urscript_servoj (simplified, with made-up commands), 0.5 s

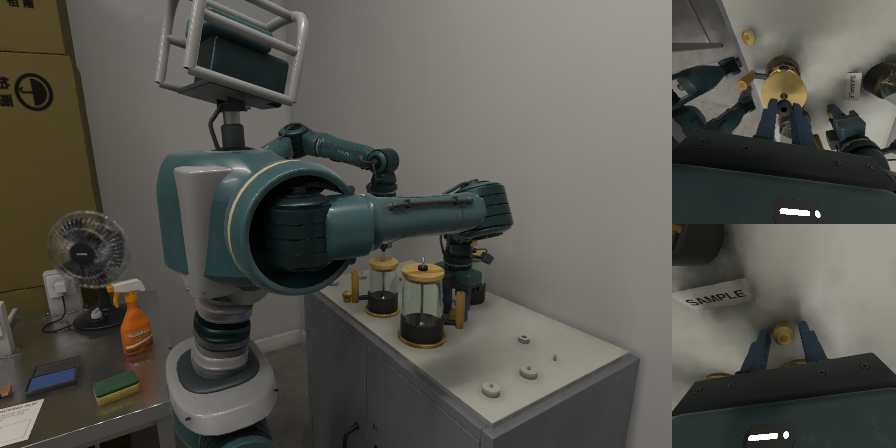R joints 90 7 -115 64 -78 68 51, 538 -34 35, 0 0 -100, 6 -100 0, 40. L joints 113 33 -108 108 -73 79 -46, 420 109 200, 0 0 -100, 89 -45 0, 19. Torso joints 484. Base. Camera -146 -695 487, 46 86 -23, 88 -48 -2
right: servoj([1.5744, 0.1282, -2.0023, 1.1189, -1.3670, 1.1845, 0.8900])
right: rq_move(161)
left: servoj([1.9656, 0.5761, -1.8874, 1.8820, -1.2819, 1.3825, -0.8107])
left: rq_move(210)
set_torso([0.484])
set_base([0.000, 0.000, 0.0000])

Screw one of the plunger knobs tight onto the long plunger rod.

right: servoj([1.5741, 0.1284, -2.0024, 1.1188, -1.3678, 1.1838, 0.8900])
right: rq_move(254)
left: servoj([1.9657, 0.5764, -1.8877, 1.8831, -1.2822, 1.3825, -0.8103])
left: rq_move(255)
